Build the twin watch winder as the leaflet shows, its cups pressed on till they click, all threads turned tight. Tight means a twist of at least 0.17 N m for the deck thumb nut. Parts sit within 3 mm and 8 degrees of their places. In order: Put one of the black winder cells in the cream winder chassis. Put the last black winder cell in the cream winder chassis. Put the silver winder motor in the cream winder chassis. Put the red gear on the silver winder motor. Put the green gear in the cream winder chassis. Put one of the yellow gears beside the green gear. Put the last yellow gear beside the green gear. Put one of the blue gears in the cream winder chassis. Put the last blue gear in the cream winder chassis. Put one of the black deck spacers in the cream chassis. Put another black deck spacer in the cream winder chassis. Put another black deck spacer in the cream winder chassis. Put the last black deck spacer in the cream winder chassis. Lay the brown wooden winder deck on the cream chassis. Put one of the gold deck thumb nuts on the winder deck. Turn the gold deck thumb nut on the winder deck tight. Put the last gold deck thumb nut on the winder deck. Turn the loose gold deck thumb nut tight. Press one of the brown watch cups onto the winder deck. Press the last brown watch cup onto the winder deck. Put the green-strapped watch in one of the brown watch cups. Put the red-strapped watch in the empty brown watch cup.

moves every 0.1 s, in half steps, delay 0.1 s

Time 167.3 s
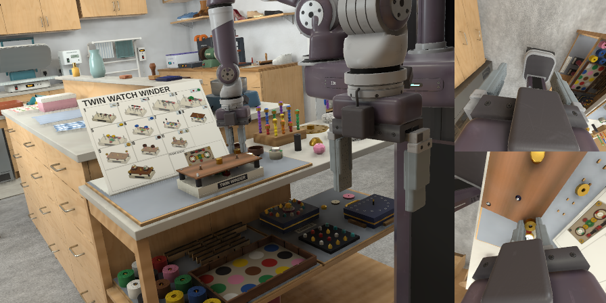C515 R501581550502600498407503536024e506454546 L544553375501600501440500580094e573435394

R502500498500596498500
R502500498502596498500
R503500496502596498500
R503500496500594498500
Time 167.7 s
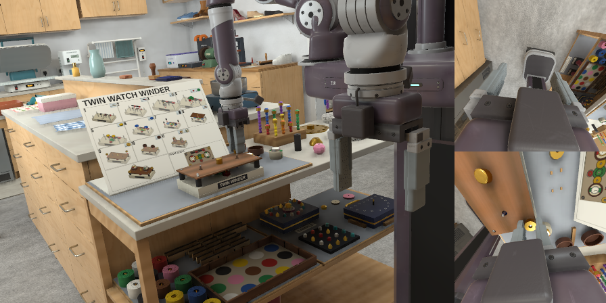C515 R501582550502600498455503589024e505454547 L544553375501600501440500580094e573435394

R503500496500594498500
R503500496502594498500
R503500496502596498490
R503500496500596498490
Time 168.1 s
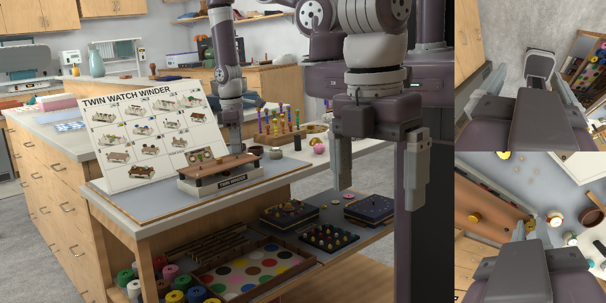C515 R501582550502600499535501594023e505454546 L544553375501600501440500580094e573435394

R503500496500596498490
R503500496500596498500
R503500496500594498500
R503498494502596498500
